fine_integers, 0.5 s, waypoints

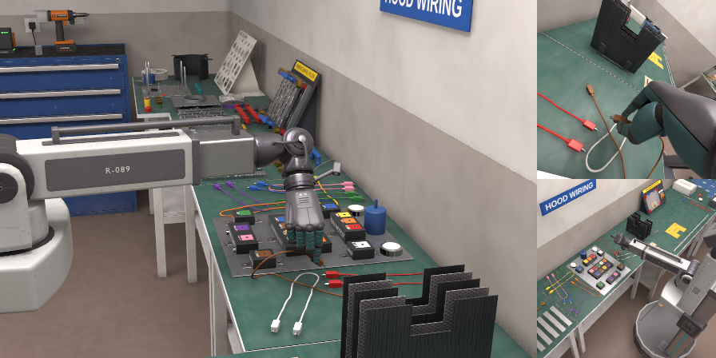R 637 11 82, 9 -1 -100, -7 -100 0, 0, tips 16 36 122, 16 60 122, 7 33 73, -8 29 66, -17 31 59. Base. Camera 361 -1213 678, 14 94 -33, 99 -15 0
63686,1092,8175,31306,-1123,1382,0,1551,3645,12182,1601,6031,12190,707,3282,7313,-780,2895,6618,-1703,3094,5871,0,0,0

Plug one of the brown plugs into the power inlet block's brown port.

60515,6874,9687,30516,3921,-4074,0,1648,4348,11963,1646,5528,12095,708,3314,7296,-794,2896,6401,-1598,3090,5884,0,0,0
